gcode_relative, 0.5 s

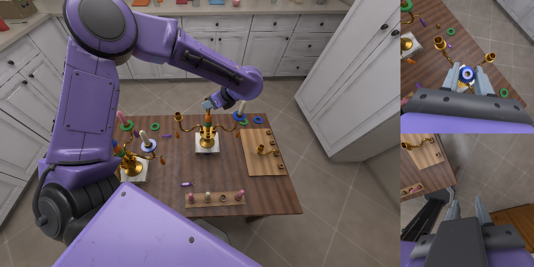R 522 -359 407, 0 0 -100, 39 -92 0, 35. L 528 221 323, 17 62 -77, 96 -27 0, 34. Base. Head 29 54. Camera 114 35 746, 51 28 -81, 48 -88 0

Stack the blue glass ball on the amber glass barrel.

T2 G91 G1 X0.5 Y-0.2 Z-10.6 A0.0 B0.0 C0.0 S24.5
